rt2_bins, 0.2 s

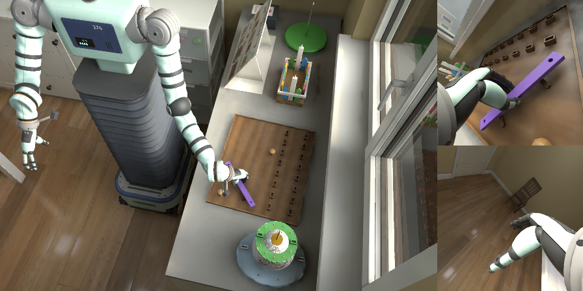R 456 -100 337, 0 0 -100, 100 0 0, 81, tips 13 -10 103, 18 89 104, 3 90 105. L 280 566 39, 0 0 -100, 65 -76 0, 17, tips 13 -26 105, 17 -55 106, 4 -56 105. Base. Camera 924 659 1405, -50 -14 -85, -22 98 -3

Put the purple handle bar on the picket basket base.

0 128 128 128 128 128 128 0 128 128 128 128 128 128 128 128 128 128 128 138 128 128 128 249 128 128 128 128 128 128 128 128 128 128 128 128
